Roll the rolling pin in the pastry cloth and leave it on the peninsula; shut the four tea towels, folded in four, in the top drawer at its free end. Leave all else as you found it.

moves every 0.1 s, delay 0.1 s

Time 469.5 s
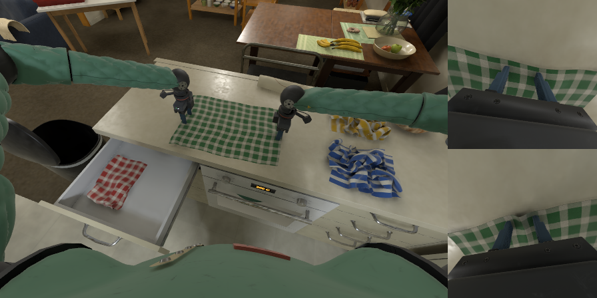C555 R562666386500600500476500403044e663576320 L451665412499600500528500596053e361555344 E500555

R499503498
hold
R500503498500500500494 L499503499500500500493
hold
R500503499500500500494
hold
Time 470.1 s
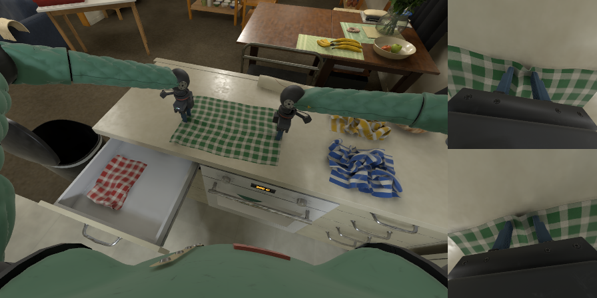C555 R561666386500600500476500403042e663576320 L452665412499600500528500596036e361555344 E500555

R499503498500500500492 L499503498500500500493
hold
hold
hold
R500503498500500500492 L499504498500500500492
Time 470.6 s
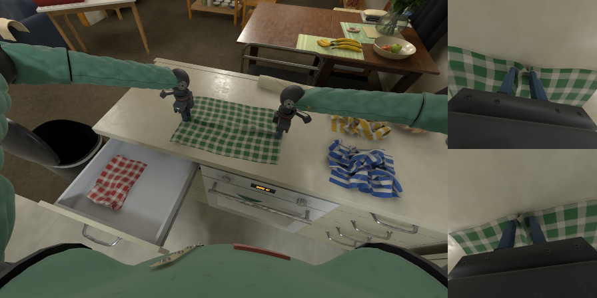C555 R561666386500600500476500403030e663576320 L451665412500600500528500596030e360555344 E500555

hold
L499503499
hold
R500503499500500500493 L499503499500500500493
hold
R500503499500500500494 L499504498500500500493
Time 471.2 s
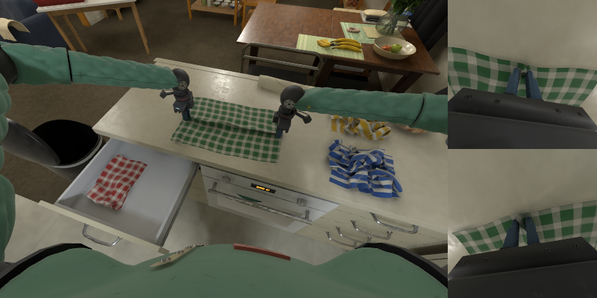C555 R561666386500600500476500403015e663576320 L451665412500600500528500596015e361555344 E500555

hold
R499503499500501500495 L500503499
R499503498500501500495 L500503499500500500495
R500503498
hold
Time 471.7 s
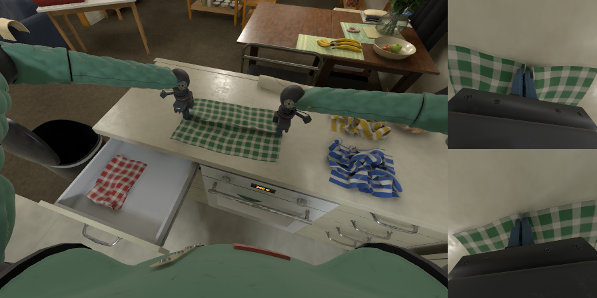C555 R561666386500600500475500403003e663576320 L452665412499600501528500596003e361555344 E500555

hold
hold
hold
hold
L499504498
R500504498
L499503498
R500503498
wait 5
R500504498
L499504499
R500503498
hold
L499503498
hold
R500504498
hold
R500503498
L499504499
hold
hold
L499503498
hold
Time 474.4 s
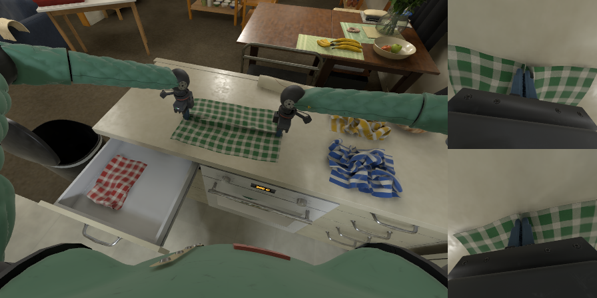C555 R561666386500600500475500403003e663576320 L452665412500600501528499596003e360555344 E500555

R500504498
hold
R500503498
L499504499
hold
hold
L499503498
R500504498
hold
L499504498
R500503498
hold
hold
L499503498
R500504498
hold
R500503498 L499504498
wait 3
L499503498
R500504498
hold
hold
R500502498499499499500 L499502498499499500500
R500500498 L499501498499497500500
R499498498 L500500499499497499500
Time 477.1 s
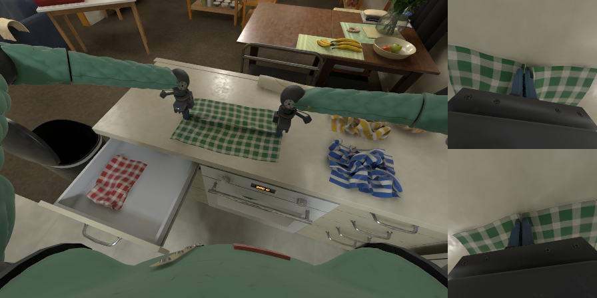C555 R562665386500600500476500403003e663576320 L451665411500600500528500596003e360555344 E500555

R499496498 L500498498499498499500
R499492498 L499494497
R499488497 L498489496500499500500
R499486496 L498486496
R499486495 L499485496
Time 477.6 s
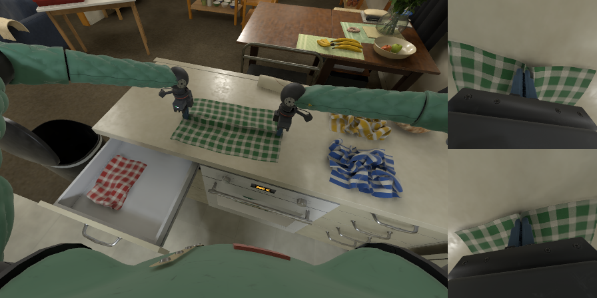C555 R561662385501600499476500403003e663575319 L451663410500600499524501597003e359554343 E500555

R500483492 L500483492
R501479488 L501479488e496488498
R502476486 L502477485
R502477485e507489494 L503476485
R502477486e506486495 L502477486
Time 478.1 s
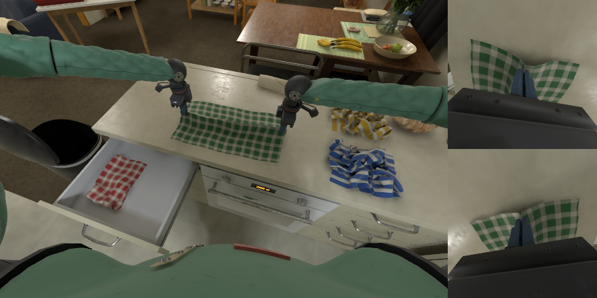C555 R562651381501600500476500403003e667571316 L452652406500600500524500597003e356548340 E500555

R502478486 L502477486
R502477485 L502478486
R502476485 L502477485
R502476485 L502476485
R502477485 L502477485
